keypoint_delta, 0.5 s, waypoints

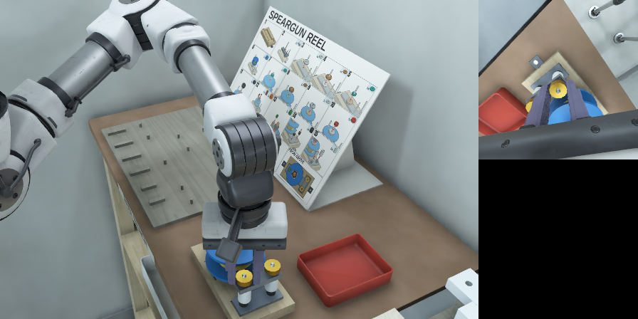R 7 550 481, 0 100 0, -100 0 0, 24. Base. Camera 1503, 0 58 81, 100 0 0

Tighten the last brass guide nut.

R500499499475500494525500506 B500500500
